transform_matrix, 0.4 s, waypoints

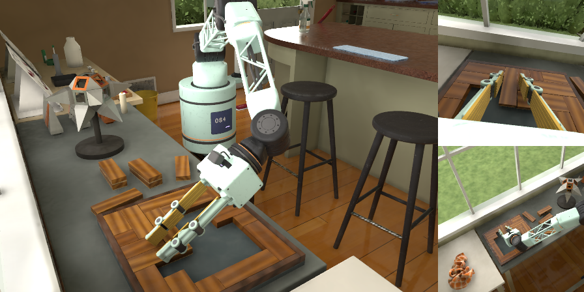R 977 -675 57, 0 -84 -54, -100 0 0, 48. Base. Camera 1561 -887 581, -77 47 -44, 53 85 -2
matrix: -0.002 -1.000 -0.001 0.977 -0.544 0.002 -0.839 -0.675 0.839 -0.001 -0.544 0.057; gripper: 0.048
base: 0.000 0.000 0.000

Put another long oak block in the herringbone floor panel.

matrix: 0.013 -1.000 0.020 0.928 -0.557 -0.023 -0.830 -0.663 0.830 0.000 -0.557 0.079; gripper: 0.088
